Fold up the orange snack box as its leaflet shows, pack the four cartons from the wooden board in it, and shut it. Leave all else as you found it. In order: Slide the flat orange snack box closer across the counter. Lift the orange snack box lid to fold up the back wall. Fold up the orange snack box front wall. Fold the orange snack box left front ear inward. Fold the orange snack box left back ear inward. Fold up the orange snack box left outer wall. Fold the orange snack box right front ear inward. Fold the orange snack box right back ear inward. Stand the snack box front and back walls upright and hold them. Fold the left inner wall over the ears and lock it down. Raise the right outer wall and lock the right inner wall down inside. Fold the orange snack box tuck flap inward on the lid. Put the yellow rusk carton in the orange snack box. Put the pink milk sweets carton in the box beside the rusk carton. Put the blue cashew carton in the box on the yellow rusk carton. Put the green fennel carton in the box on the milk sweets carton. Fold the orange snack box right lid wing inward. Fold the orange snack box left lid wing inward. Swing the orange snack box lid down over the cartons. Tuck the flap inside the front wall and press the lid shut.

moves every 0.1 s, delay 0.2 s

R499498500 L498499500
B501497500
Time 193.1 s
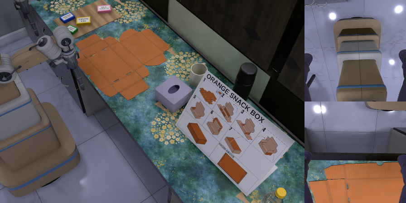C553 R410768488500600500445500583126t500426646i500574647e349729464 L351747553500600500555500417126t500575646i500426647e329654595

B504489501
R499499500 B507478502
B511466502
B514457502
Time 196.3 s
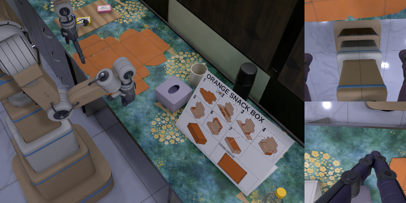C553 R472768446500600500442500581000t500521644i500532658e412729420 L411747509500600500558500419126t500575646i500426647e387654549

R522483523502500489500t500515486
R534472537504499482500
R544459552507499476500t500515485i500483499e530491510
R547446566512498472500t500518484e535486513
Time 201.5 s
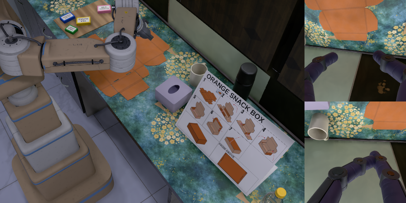C553 R496725504538581544433491574000t500523638i500531657e473663419 L432724582550586499452528583052t500535646i500466646e344658593

Rt500509493 L499498499
Rt500511491
Rt500509492i500484498
R499501499t500507493i500486499 L499501499e503505499
R499505499t500508492i500483498e499512503 L499505498e504513498
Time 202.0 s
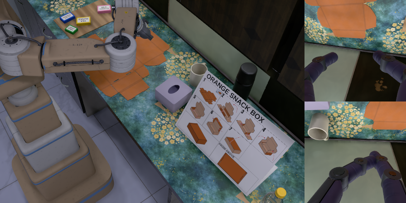C553 R496725504538581544433491574000t500524638i500531657e473663419 L433723584551586500452529583052t500535646i500466646e344658593

R499509499i500486500e499518503 L499510498e504520498
R499513499t500510491i500483499e499522503 L500514499e504523498
R498519499t500508492i500486500e499527503 L499519499e504527498
R498524499e499531503 L499523499e503530499
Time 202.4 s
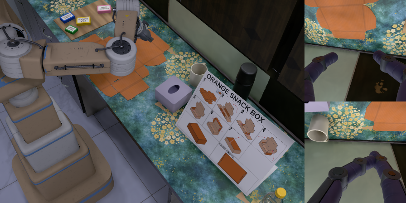C553 R496728504538581544433491574000t500523638i500531657e472667419 L433727584551586500452528583052t500535646i500466646e344662593

R499526499t500509491i500486499e499532502 L499526499e503532499
R499527499t500511490i500488499e499532502 L499528499e503533498
R499525499t500511491i500485498e499530503 L499524499e503530499
R499522499t500511491i500486498e499528503 L499522499e503527499
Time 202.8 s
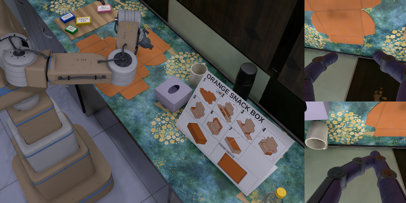C553 R496741504538581544433491574000t500522638i500531658e472683419 L433739584551586500452528583052t500535646i500466646e344678593

R499522499t500509493i500486498e499527503 L498522499e503527499
R499521499t500510493i500486498e499526503 L499521499e503526499
R499521499t500508493i500484498e500525502 L499522499e503526499
R499521499t500509492i500486499e500525502 L499521499e503526499
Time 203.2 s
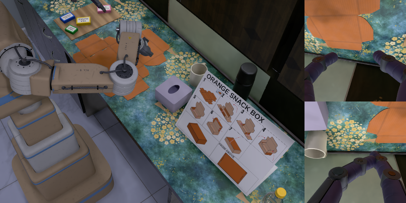C553 R496751504538581544433491574000t500524638i500531657e472695420 L433749584551586500452528583052t500535646i500466646e344689593

R499522499t500508493i500482498e500526503 L499522499e503527499
R499522499t500509491i500486499e500527503 L499522499e503527499
R499522499i500483498e500527503 L499522499e503526499
R499521499t500507492i500486500e500526503 L499520499e503525499
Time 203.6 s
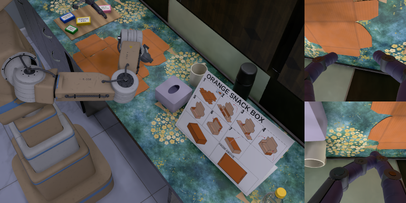C553 R496759504538581544433491574000t500524638i500531657e472702420 L433758584551586500452528583052t500535646i500466646e345698593

R498521499t500508492i500483498e500526503 L498521499e503526499
R499520499t500509492i500486499e500525503 L499521499e503526499
R499520499500500500500e500524503 L499520499e504525499
R499522499t500512490i500485498e500526503 L499522499e504526499
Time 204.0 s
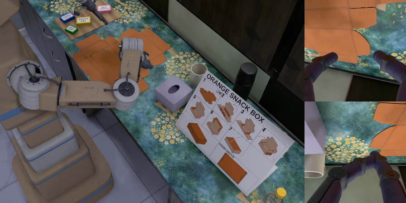C553 R496769504538581544433491574000t500523638i500530657e472714420 L433767584551586500452528583052t500535646i500466646e345709593

R499521499t500509493e500526503 L499520499e503525499
R499519499e500524503 L499519499e503524499
R499517499t500509493i500483497e500522503 L499518499e503522499
R499518499t500509492i500486498e500522503 L499518499e504523499
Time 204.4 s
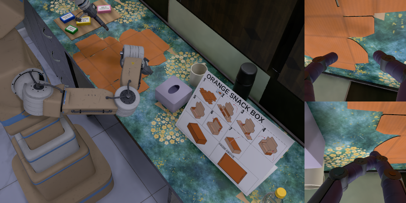C553 R496778504537582544433491574000t500524638i500531657e472724420 L433777584551586500452529583052t500535646i500466646e345719593

R499517499t500507493i500483498e501523503 L499517499e504523500
R499514499t500507493i500483498e501522504 L499514499e505522500
R499509500t500509492i500487500e501516504 L499508499e504517500
Rt500507493e500508503 L499503499e504509499
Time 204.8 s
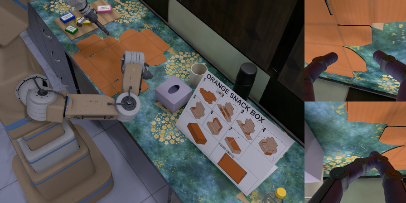C553 R496786504538581544433491574000t500524637i500531656e472733420 L433784584551586500452528583052t500535646i500466646e345729593

Rt500508493 L499500499
Rt500509492i500485499
Rt500509492i500486499
R499500499t500511490
